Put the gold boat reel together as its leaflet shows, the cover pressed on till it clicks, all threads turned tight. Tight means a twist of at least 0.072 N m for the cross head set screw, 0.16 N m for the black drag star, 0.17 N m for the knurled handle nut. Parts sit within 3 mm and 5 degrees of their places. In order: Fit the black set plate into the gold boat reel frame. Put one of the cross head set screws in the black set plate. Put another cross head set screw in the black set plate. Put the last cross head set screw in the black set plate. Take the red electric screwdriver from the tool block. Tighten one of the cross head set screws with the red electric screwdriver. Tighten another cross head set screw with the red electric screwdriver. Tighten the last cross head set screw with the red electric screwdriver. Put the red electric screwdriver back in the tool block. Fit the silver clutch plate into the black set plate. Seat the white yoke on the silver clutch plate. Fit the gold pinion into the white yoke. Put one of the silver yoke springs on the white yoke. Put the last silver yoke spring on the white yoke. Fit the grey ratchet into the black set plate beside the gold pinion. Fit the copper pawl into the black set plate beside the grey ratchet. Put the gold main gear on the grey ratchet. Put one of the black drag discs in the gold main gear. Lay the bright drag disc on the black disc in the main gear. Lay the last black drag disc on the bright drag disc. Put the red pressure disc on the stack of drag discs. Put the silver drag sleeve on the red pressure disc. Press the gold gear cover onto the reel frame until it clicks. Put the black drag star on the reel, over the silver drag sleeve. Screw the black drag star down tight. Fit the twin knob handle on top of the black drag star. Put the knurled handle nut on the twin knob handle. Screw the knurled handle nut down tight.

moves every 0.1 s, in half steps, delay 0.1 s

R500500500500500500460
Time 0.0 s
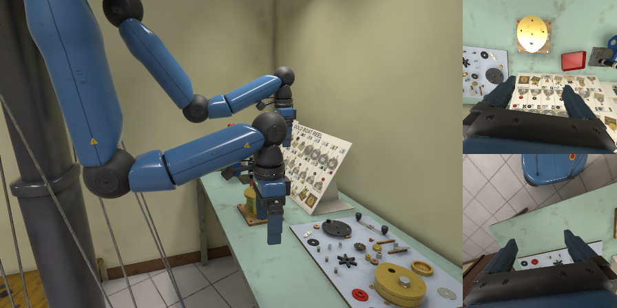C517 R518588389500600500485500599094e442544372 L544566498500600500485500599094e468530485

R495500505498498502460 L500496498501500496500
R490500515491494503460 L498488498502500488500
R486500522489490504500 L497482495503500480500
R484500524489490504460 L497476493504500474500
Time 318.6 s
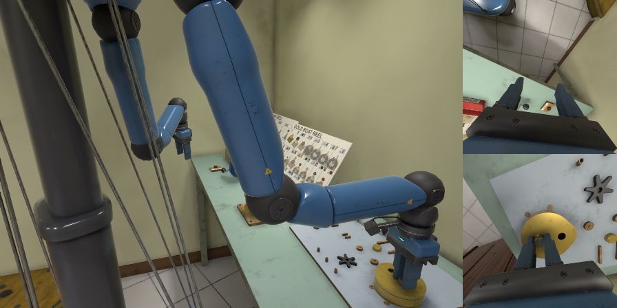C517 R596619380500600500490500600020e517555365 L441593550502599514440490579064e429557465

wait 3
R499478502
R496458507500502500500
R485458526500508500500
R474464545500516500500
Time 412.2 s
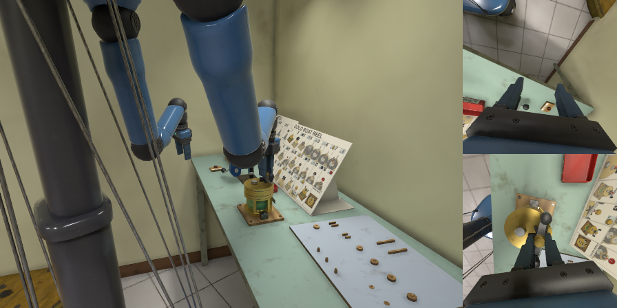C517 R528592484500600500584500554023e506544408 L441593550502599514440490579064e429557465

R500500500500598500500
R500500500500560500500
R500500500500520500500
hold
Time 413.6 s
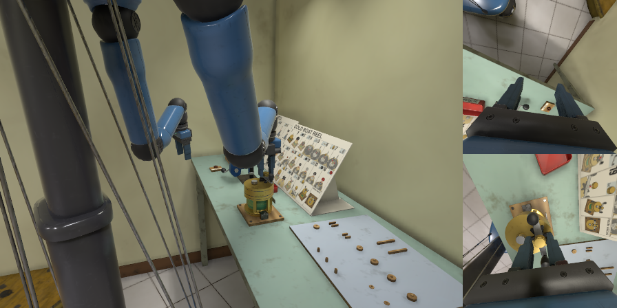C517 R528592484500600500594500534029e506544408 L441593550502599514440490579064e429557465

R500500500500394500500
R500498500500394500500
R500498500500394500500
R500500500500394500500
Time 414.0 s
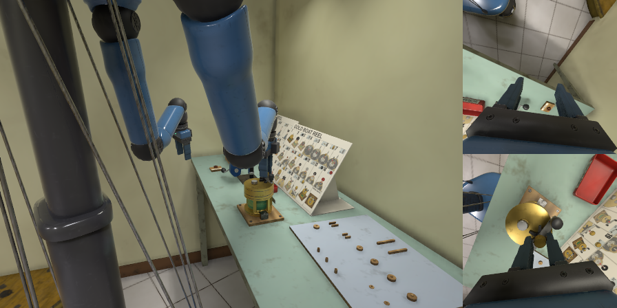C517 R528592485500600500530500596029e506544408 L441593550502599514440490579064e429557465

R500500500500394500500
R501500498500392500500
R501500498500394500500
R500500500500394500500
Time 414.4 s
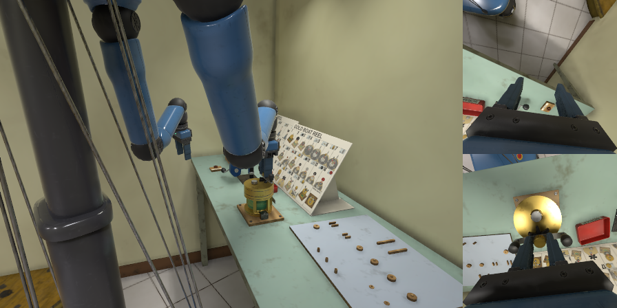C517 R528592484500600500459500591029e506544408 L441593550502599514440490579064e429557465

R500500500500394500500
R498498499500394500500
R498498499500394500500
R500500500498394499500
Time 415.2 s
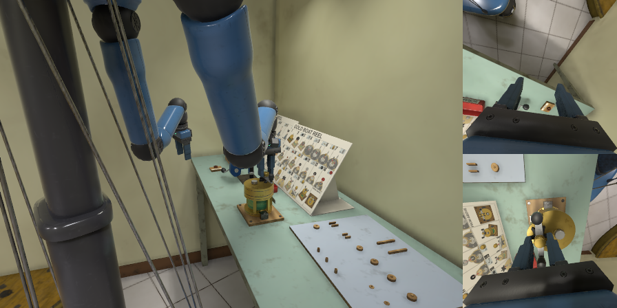C517 R528592484500600500412500452029e506544408 L441593550502599514440490579064e429557465

R500498500500394500500
R500498500500392500500
R500500500500392500500
R500500500500394500500
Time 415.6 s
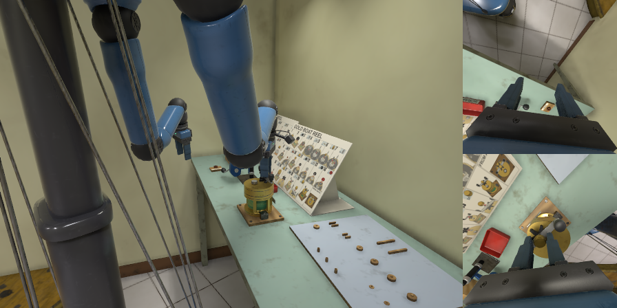C517 R528592485500600500476500403029e506544408 L441593550502599514440490579064e429557465

R500500500500394500500
R500500500500398500500
R498500499500424500500
R498498499500454500500
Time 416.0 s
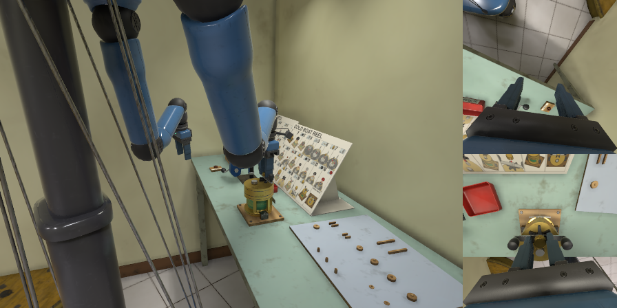C517 R528592485500600500554500416029e506544409 L441593550502599514440490579064e429557465

R501498498500478500500
hold
R500500500
R500500500500500500471
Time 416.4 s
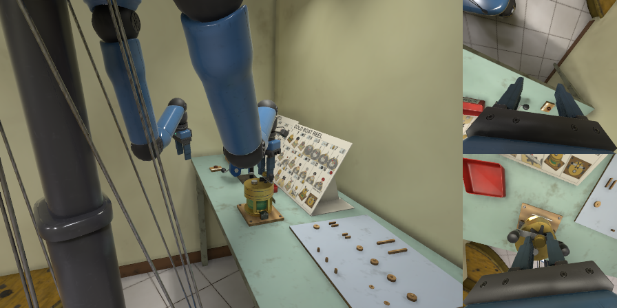C517 R528592484500600500571500429029e506544408 L441593550502599514440490579064e429557465

hold
hold
hold
R500500500500508500500
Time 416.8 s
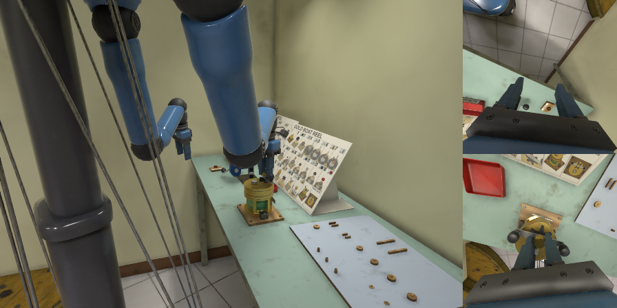C517 R528592485500600500571500429023e506544408 L441593550502599514440490579064e429557465

R500500500500544500500
R500500500500582500500
R500500500500598500500
R500500500500602500500
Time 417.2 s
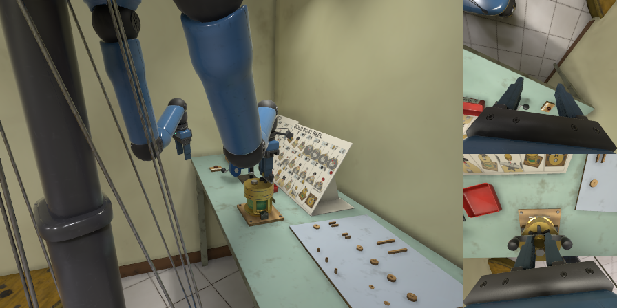C517 R528592485500600500535500406023e506544409 L441593550502599514440490579064e429557465

R500500500500602500500
R500500500500602500500
R500500500500602500500
R500500500501602498500
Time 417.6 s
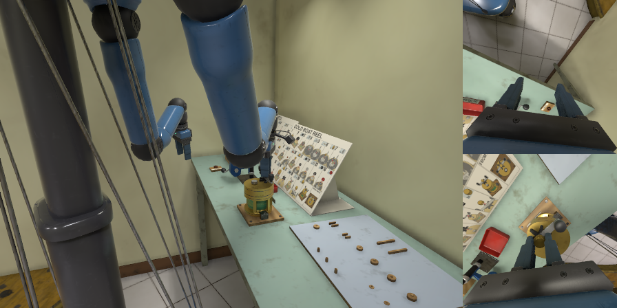C517 R528592484500600500449500414023e506544408 L441593550502599514440490579064e429557465

R500500500501602498500
R500500500500602500500
R500500500500602500500
R500500500500602500500
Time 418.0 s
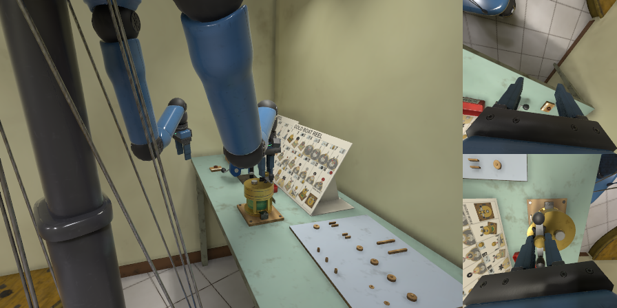C517 R528592484500600500406500466023e506544408 L441593550502599514440490579064e429557465

R500500500500602500500
R500500500500602500500
R500500500501602498500
R500500500501602498500
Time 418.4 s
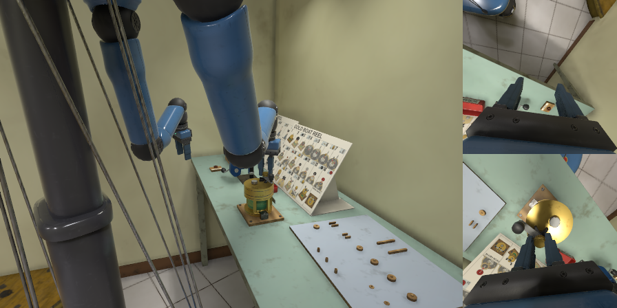C517 R528592484500600500410500543023e506544408 L441593550502599514440490579064e429557465

R500500500500600500500
R500500500500602500500
R500500500500602500500
R500500500500602500500
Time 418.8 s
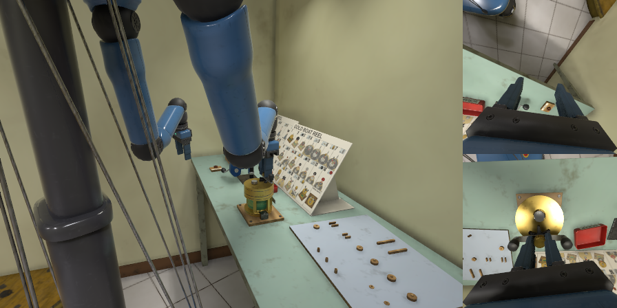C517 R528592484500600500467500594023e506544408 L441593550502599514440490579064e429557465

R500500500500602500500
R500500500500602500500
R500500500500602500500
R500500500500602500500
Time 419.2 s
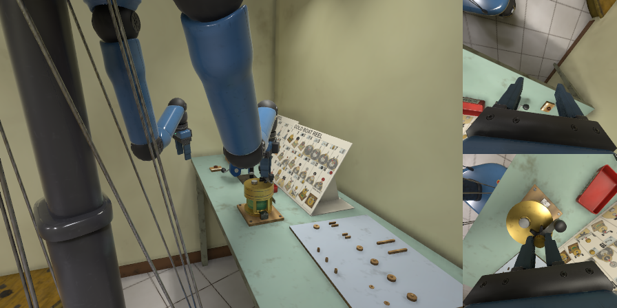C517 R528592485500600500543500590023e506544408 L441593550502599514440490579064e429557465

R500500500500602500500
R500500500500602500500
R500500500500602500500
R500500500500594500500
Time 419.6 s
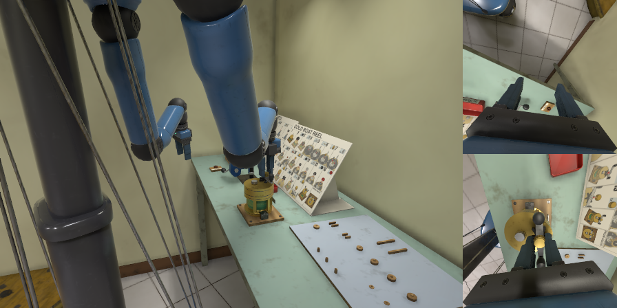C517 R528592485500600500594500533023e506544408 L441593550502599514440490579064e429557465

R500500500500558500500
hold
hold
hold
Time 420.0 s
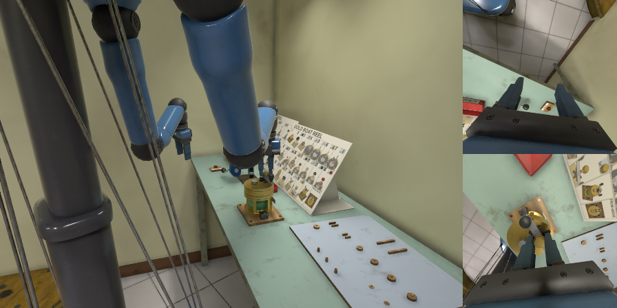C517 R528592485500600500600500498023e506544408 L441593550502599514440490579064e429557465

R500500500500500500510
R500500500500500500506
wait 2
R500500500500476500500
R500500500500432500500
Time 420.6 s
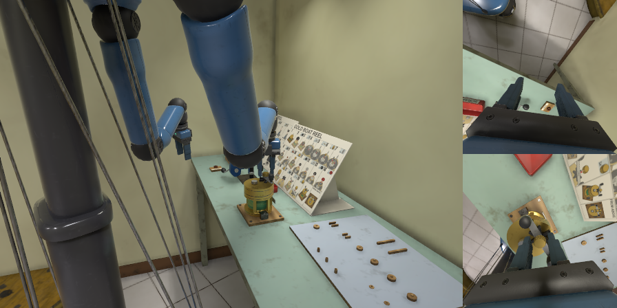C517 R528592485500600500600500498033e506544408 L441593550502599514440490579064e429557465

R498498499500402500500
R498498499500394500500
R500500500500394500500
R500500500500394500500
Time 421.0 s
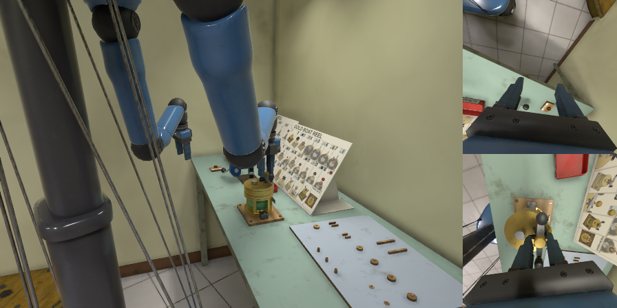C517 R528592485500600500574500567029e506544408 L441593550502599514440490579064e429557465

R501500498500394500500
R501500498500394500500
R500498500500394500500
R500498500500394500500
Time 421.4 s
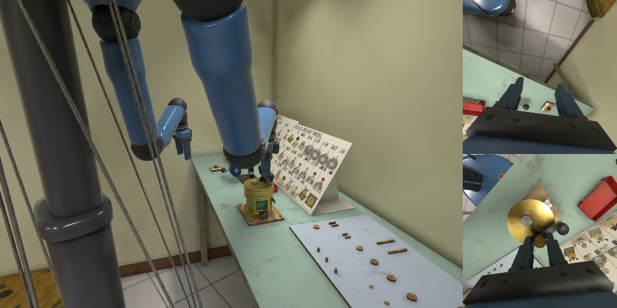C517 R528592484500600500511500599029e506544408 L441593550502599514440490579064e429557465

R500500500500392500500
R500500500500392500500
R498500499500394500500
R498498499500394500500
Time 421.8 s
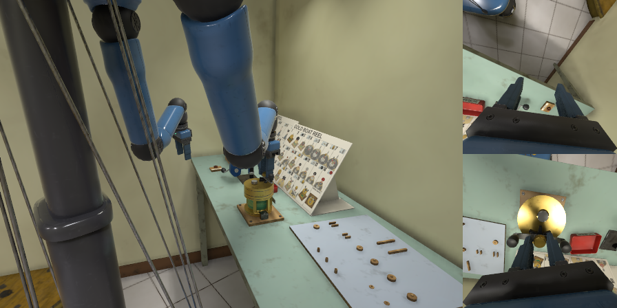C517 R528592485500600500434500575029e506544408 L441593550502599514440490579064e429557465

R500498500500394500500
R500498500500394500500
R500500500500394500500
R500500500500394500500
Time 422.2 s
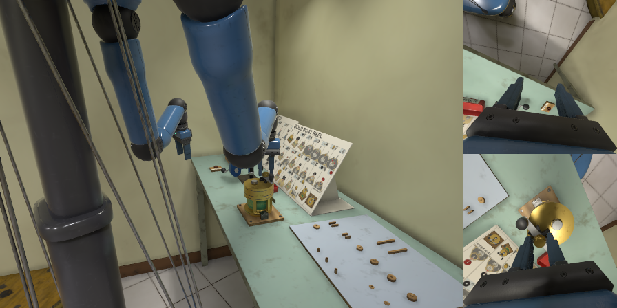C517 R528592485500600500400500493029e506544408 L441593550502599514440490579064e429557465

R500500500501394498500
R501500498501394498500
R501500498498394499500
R500498500498394499500
